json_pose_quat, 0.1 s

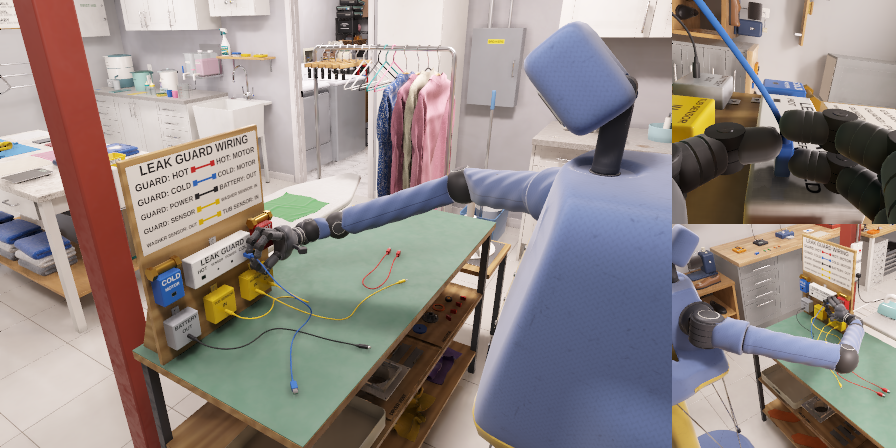R 889 -27 212, 2 100 6, -6 -6 100, 1, tips 0 -13 159, 15 6 158, -15 14 162. Base. Camera -22 801 843, 54 -74 -40, -81 -58 -2
{"arm": {"position": [0.889, -0.027, 0.212], "rotation": [0.029, -0.015, 0.685, 0.728], "gripper": 0.001, "thumb": [0.000, -0.013, 0.159], "index": [0.015, 0.006, 0.158], "middle": [-0.015, 0.014, 0.162]}, "base": [0.000, 0.000, 0.000]}

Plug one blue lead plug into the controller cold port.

{"arm": {"position": [0.898, -0.030, 0.213], "rotation": [0.032, -0.014, 0.684, 0.729], "gripper": 0.000, "thumb": [0.000, 0.014, 0.139], "index": [0.015, -0.011, 0.147], "middle": [-0.015, -0.012, 0.145]}}
